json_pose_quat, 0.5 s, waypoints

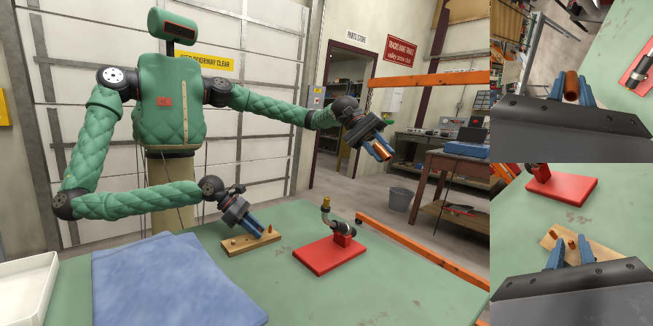R 732 190 885, 54 61 -57, 75 -66 0, 26. L 879 489 1158, 83 -4 -56, -55 -29 -78, 24. Camera 1272 -113 1276, -88 39 -26, 40 92 5
{"right": {"position": [0.732, 0.190, 0.885], "rotation": [0.191, -0.809, -0.364, -0.420], "gripper": 0.026}, "left": {"position": [0.879, 0.489, 1.158], "rotation": [0.264, -0.706, 0.532, -0.386], "gripper": 0.024}}

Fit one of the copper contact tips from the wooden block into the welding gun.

{"right": {"position": [0.732, 0.189, 0.885], "gripper": 0.000}, "left": {"gripper": 0.000}}
